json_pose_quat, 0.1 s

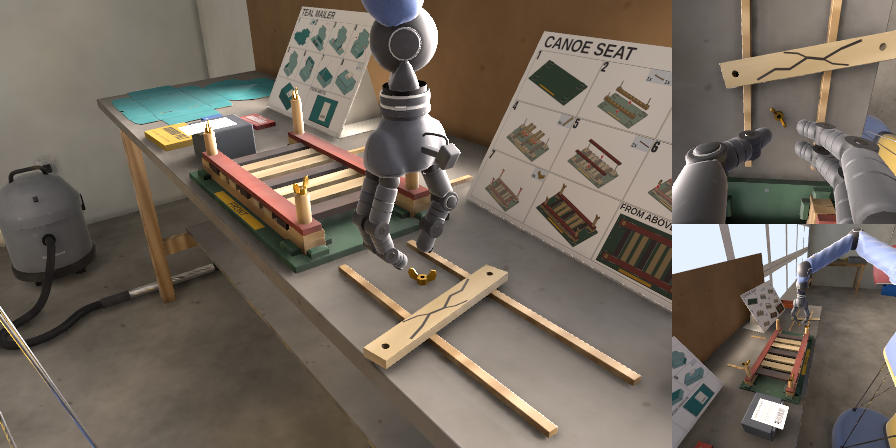R 659 -394 875, -1 0 -100, -100 0 1, 30, tips 0 -27 177, 15 26 178, -15 26 178. Base. Camera 256 -957 1244, 42 80 -43, 86 -50 -8
{"arm": {"position": [0.659, -0.394, 0.875], "rotation": [0.001, 0.707, -0.707, -0.003], "gripper": 0.030, "thumb": [0.000, -0.027, 0.177], "index": [0.015, 0.026, 0.178], "middle": [-0.015, 0.026, 0.178]}, "base": [0.000, 0.000, 0.000]}

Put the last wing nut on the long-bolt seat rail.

{"arm": {"position": [0.660, -0.394, 0.867], "rotation": [0.001, 0.694, -0.719, -0.004], "gripper": 0.023, "thumb": [0.000, -0.022, 0.177], "index": [0.015, 0.021, 0.178], "middle": [-0.015, 0.021, 0.178]}}
